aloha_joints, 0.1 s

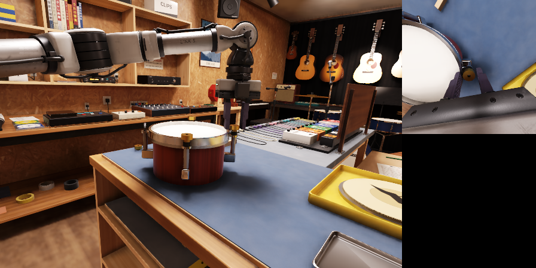R joints -22 101 86 60 -98 -98 87, 880 -93 150, 0 0 -100, 81 -59 1, 35. Torso joints 585. Base. Camera 394 -431 263, 70 67 -24, 70 -71 5
[-0.393, 1.759, 1.504, 1.050, -1.702, -1.716, 1.522, 0.32, 0.585, 0.000, 0.000, 0.000]

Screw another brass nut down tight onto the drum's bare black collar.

[-0.396, 1.771, 1.521, 1.055, -1.722, -1.702, 1.030, 0.32, 0.584, 0.000, 0.000, 0.000]
